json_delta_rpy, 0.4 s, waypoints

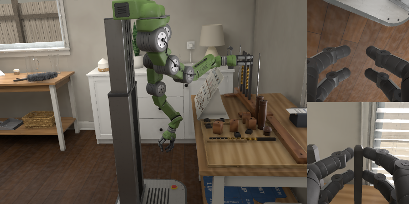R 638 290 1084, 100 7 0, 7 -100 4, 10, tips 18 -11 147, 18 14 148, -18 13 146, -18 -12 147. L 75 289 459, -36 -2 -93, -88 -33 34, 20, tips 18 18 146, 18 -18 146, -18 -18 146, -18 18 146. Base. Camera 215 -1469 1402, -11 94 -31, 99 10 -5

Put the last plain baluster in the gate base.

{"right": {"position": {"x": -0.1, "y": 0.2, "z": -0.2}, "grip": 0.20, "thumb": {"thumb_x": 0.0, "thumb_y": -10.0, "thumb_z": -0.7}, "index": {"index_x": 0.0, "index_y": 8.1, "index_z": -0.8}, "middle": {"middle_x": 0.0, "middle_y": 9.0, "middle_z": 0.4}, "ring": {"ring_x": 0.0, "ring_y": -9.1, "ring_z": -0.8}}, "left": {"position": {"x": 0.1, "y": -0.2, "z": 0.1}, "rotation": {"roll": 0.1, "pitch": 0.0, "yaw": 0.0}, "thumb": {"thumb_x": 0.0, "thumb_y": 0.1, "thumb_z": 0.0}, "index": {"index_x": 0.0, "index_y": -0.3, "index_z": 0.1}, "middle": {"middle_x": 0.0, "middle_y": -0.3, "middle_z": 0.1}, "ring": {"ring_x": 0.0, "ring_y": 0.3, "ring_z": 0.1}}}
